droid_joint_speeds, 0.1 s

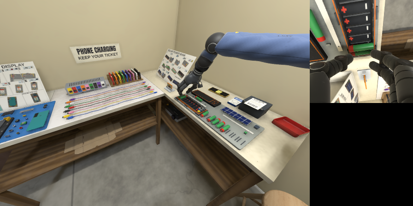R joints 108 22 -98 95 -67 8 37, 842 84 73, 22 30 -93, -66 75 9, 38, tips 0 -30 177, 15 30 179, -15 30 178. Torso joints 445. Camera 137 30 475, 74 31 -60, 38 -92 0

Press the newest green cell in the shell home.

[-0.01, -0.02, 0.00, 0.01, -0.02, -0.07, 0.16, 0.79, 0.000, 0.005, -0.011, 0.000, -0.001, -0.011, 0.000, 0.000, 0.000, 0.000]
